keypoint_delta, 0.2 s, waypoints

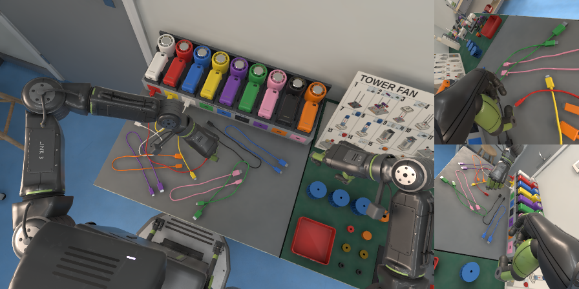R 295 730 170, 0 100 1, -80 -1 60, 26, tips 16 19 106, 16 75 108, 6 44 74, -10 40 66, -21 39 60. L -32 894 272, 9 99 14, -81 -1 59, 11, tips 17 -28 107, 17 -65 108, 7 -43 74, -10 -40 66, -21 -39 59. Base. Camera 951, 1 95 32, 100 -1 0

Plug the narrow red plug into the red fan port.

R500500500497500503504500498t500500500i500500500m500500499r500500500l500500500 L506515500483502490493502489t500500500i500499500m500500500r500500500l500500500 B500500500
